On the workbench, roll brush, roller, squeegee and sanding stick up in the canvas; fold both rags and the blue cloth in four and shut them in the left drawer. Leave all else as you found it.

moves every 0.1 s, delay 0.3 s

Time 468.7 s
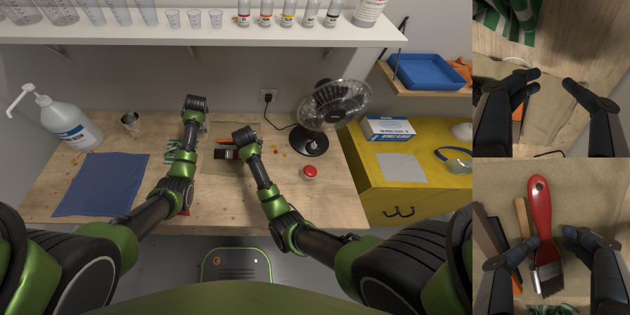C558 R510688370500600500496500400031t500475646i512524647m488524646e544652275 L459678406498600506483494598030t500524646i512477646m488477646e454639301 E500558

R501505502
R501504501
R501502501
R500502500
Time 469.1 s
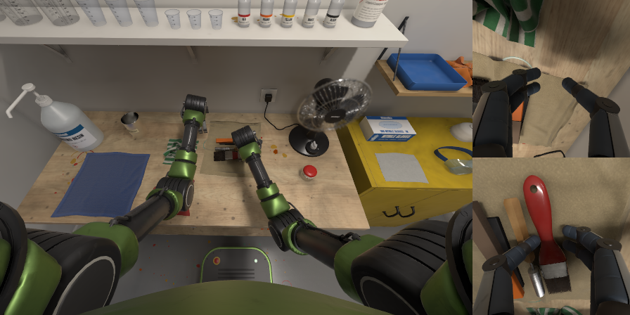C558 R510690371500600500496500400031t500475646i512524647m488524646e543652276 L459678406498600506483494598030t500524646i512477646m488477646e454639301 E500558

hold
hold
hold
hold
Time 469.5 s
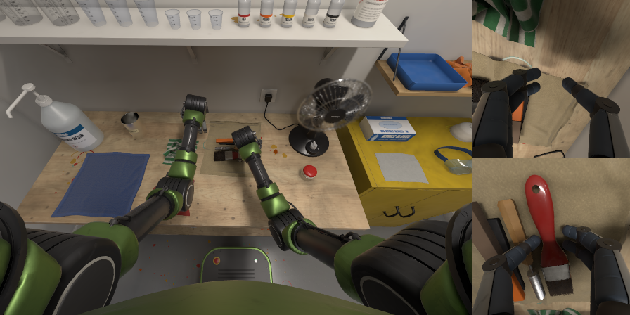C558 R510691372500600500496500400031t500475646i512524647m488524646e543651276 L459678406498600506483494598030t500524646i512477646m488477646e454639301 E500558

hold
Rt500504500i500496500m500496500
Rt500505500i500495500m500495500
Rt500505500i500495500
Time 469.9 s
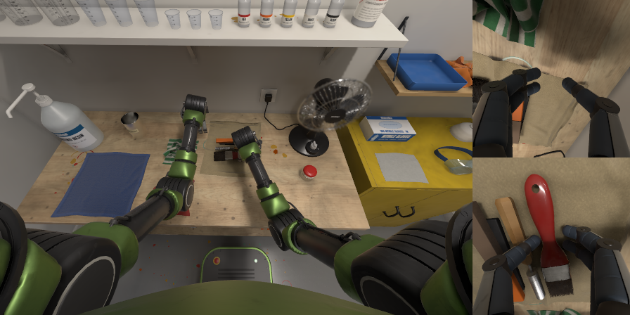C558 R510691372500600500496500400031t500475646i512524647m488524646e543651276 L459678406498600506483494598030t500524646i512477646m488477646e454639301 E500558

Rt500505500i500495500m500495500
Rt500501500i500495500m500499500
R501499499i500495500m500500499
Rt500502499i500499499m500498499
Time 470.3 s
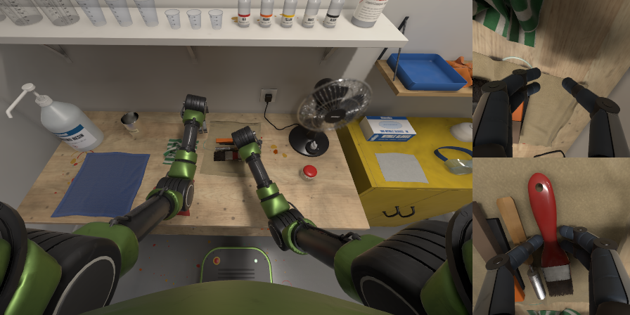C558 R510691372500600500496500400023t500479646i512520647m488520647e543651276 L459678406498600506483494598030t500524646i512477646m488477646e454639301 E500558

Rt500507498i500497499m500495499
Rt500511496i500495497m500493498
Rt500512495i500492497m500491497
R500499497t500511496
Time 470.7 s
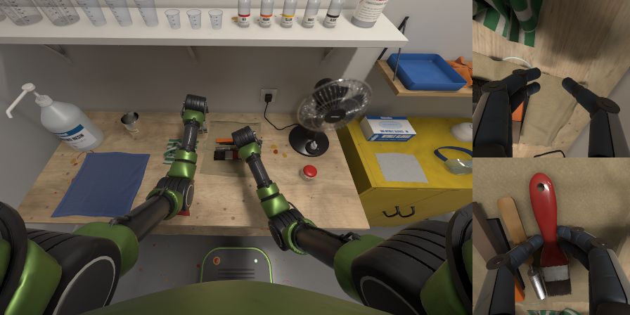C558 R510691372500600500496500400020t500480646i512517647m488519646e543651276 L459678406498600506483494598030t500524646i512477646m488477646e454639301 E500558

R499499495
R499499494i500491497
R499499494
R499499494
